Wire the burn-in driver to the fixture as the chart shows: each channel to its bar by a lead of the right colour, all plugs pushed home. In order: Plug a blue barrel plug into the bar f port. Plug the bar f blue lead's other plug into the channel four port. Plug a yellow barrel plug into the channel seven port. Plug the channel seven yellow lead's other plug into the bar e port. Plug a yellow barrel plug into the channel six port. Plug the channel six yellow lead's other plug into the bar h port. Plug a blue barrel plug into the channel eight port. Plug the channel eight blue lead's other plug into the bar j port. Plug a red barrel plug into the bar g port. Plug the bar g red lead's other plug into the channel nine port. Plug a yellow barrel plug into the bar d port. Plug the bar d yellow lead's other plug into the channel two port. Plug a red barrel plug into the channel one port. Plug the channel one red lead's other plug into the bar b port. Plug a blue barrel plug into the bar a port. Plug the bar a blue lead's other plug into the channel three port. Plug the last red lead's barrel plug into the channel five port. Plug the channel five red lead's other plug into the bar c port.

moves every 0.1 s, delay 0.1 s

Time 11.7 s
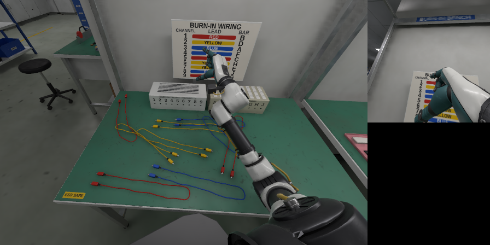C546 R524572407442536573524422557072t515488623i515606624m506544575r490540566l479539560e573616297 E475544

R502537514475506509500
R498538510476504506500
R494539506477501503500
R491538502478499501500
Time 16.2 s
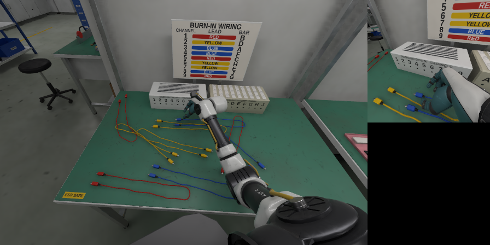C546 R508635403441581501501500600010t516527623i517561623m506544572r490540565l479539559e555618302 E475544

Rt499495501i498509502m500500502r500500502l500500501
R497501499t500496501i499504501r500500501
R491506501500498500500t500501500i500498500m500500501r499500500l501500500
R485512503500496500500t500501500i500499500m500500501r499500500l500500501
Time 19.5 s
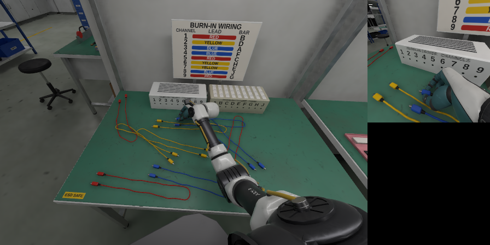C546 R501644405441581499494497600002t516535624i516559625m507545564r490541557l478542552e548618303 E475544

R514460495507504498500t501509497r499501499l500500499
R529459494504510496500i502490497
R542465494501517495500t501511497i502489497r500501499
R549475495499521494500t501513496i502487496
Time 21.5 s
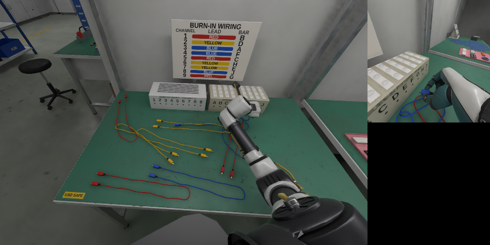C546 R589631405503582557599491507000t516536624i519558625m507545563r490543556l478542551e576614298 E475544

R508518512503512508500
R502514510501506507500t505520492i501480491
R500508505500503504500t505518493i500482492
Rt504510497i499489496r499501499
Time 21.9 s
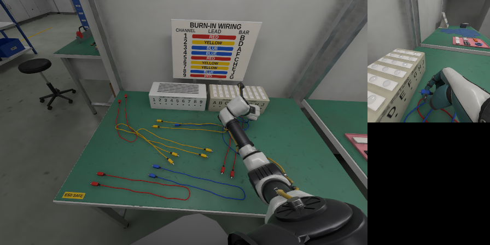C546 R592638409503581558600500495000t517536624i517558625m507545563r490543556l478542551e571613303 E475544

Rt503509497i501492497
Rt500509497i501492497
hold
hold
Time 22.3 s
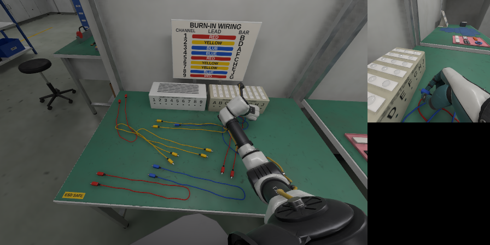C546 R592638409503581558600500495001t519536624i516559625m507545563r489543556l478542551e571613303 E475544

R500498504501494500500
R501498508501489500500
R502498510501491500500
R501498508500496500500t499508498i502490497
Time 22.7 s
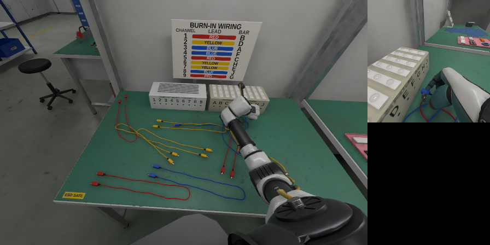C546 R592638412497581559600500505001t519536624i516559625m507545563r489543556l478542551e573612303 E475544

R500498506
R499498504
R499498503t499509497
R500498503
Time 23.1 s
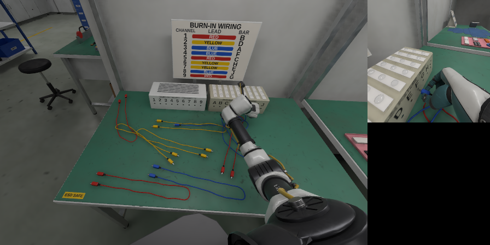C546 R592638414497581558600500505001t518535624i516558625m507545563r489543556l478542551e572611305 E475544

R500497503
R500497502
R500496502
R499496502t500511496i502488495
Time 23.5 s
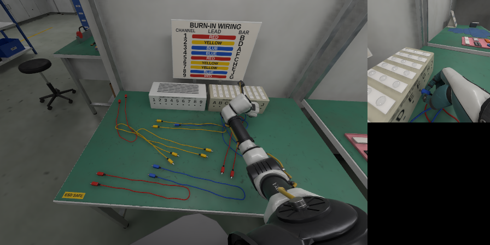C546 R592638416497581558600500505001t517535624i516559625m507545563r489543556l478542551e571610306 E475544

R499497502t500514495i502485494
Rt501517494i503483493
Rt501519493i503481492
Rt502521492i504479491
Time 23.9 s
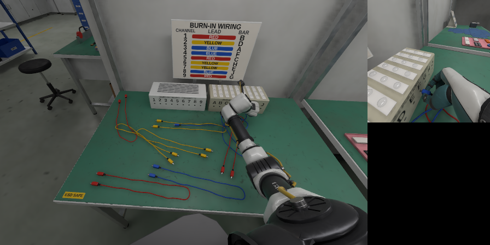C546 R592638416497581558600500505000t517536624i516558625m507545563r489543556l478542551e570610307 E475544

Rt501522491i504477490
hold
R498498501501502500500t502526488i505474487
R497498503501504500500i504472486
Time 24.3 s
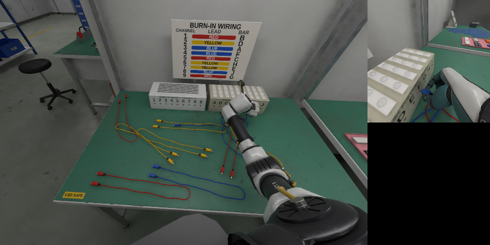C546 R592638416497581559600500504000t516537623i517559625m507545563r489543556l478542551e570610307 E475544

R496498504501506500500
R496498505500506500500
R496498505500505500500
R497499506500503500500
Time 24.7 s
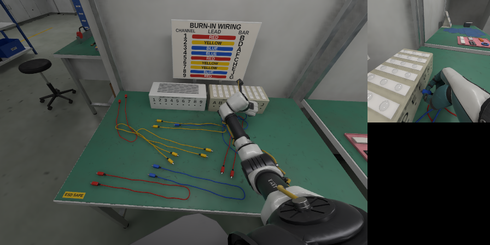C546 R592637418502581558600500497000t515537623i516559625m507545563r489543556l478542551e566609310 E475544

R498499506
R498499507
R498499506501500501500t506525488
hold
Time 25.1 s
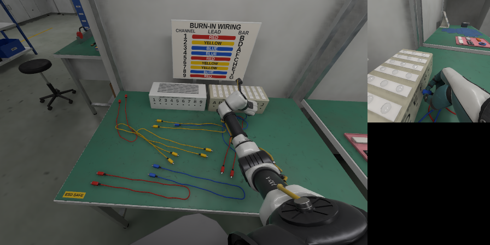C546 R592638419503581558600500495000t514537623i516559625m507545563r489543556l478542551e564608312 E475544

R498499503501498500500
R499498500501494500500
R499498499501492500500
R500498498501492500500
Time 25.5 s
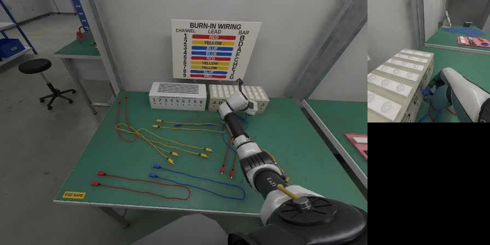C546 R592638418499581559600500501000t516537623i516558625m507545563r489543556l478542551e567609309 E475544

R499498498500494500500
hold
Rt503522490i505475488
Rt502524490i505473487
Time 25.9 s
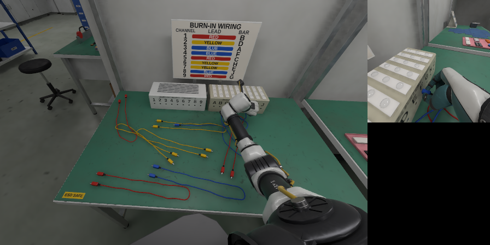C546 R592638418497581558600500505000t517537623i516559625m507545563r489543556l478542551e569610308 E475544

Rt503525489i506472486
Rt502520492i504478490
Rt500507498i501492498
Rt500499500i500501500
Rt500497500i499503500
hold
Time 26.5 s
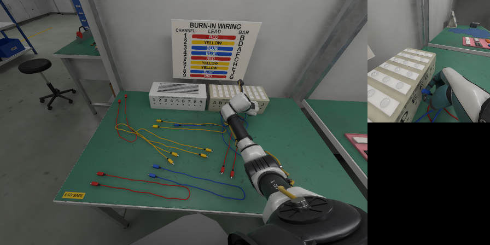C546 R592638418497581558600500505003t517535624i516561625m507545563r489543556l478542551e569610308 E475544

Rt500498500
hold
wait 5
R499491494t499495500i499504500m500500502r500499502l500499501
R498484490500499498500t498495501m500499507r500498506l501498506
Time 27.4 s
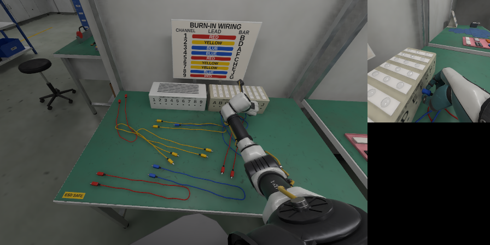C546 R592638418497581558600500505006t517533623i516562625m507545563r489543556l478542551e570610307 E475544

R494477485498496497500t498495501m500499505r500498504l500499504
R487475482496492497500m500498505r500499507l500499503
R475476481493485498500m500498504l501499503
R464480482492479499500r500499505
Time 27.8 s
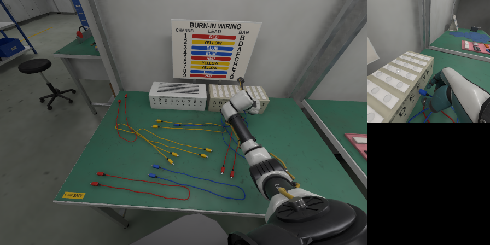C546 R589630412495583555599497513012t515527624i515567625m507542569r490541563l478540555e575611303 E475544

R456486485492475500500m500500502r500500502l501499502
R453491488493474501500m500501502l500500502
R451494490494473501500
R450496491496473502500
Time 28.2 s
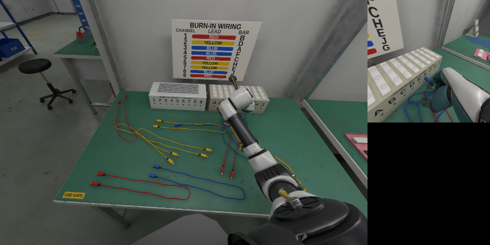C546 R571625406480588543590499544012t515527625i515567625m507542572r490541566l478538559e576612300 E475544

R449498491497473503500m499501501
R449499490498474503500
R449499490499474503500m500501501
R449500489501474504500m500501501
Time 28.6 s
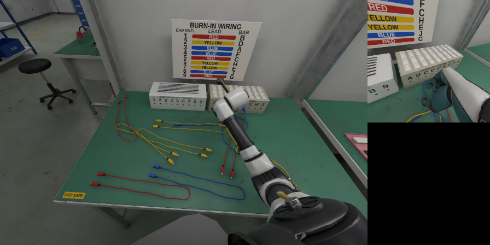C546 R551625402464589529569504573013t515527625i515567625m506543573r490541566l478539559e573615298 E475544

R449500489502475504500
R450502489502476504500
R448502489503475505500
R449504489503476506500
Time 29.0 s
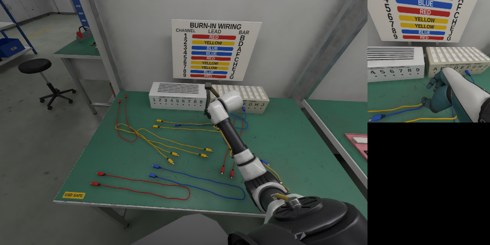C546 R531626397452586516540505591013t515527625i515567625m506543574r490541566l478539559e567619297 E475544

R450505489504477506500
R453507490505478505500
R462510492505481504500
R472513495504485503500
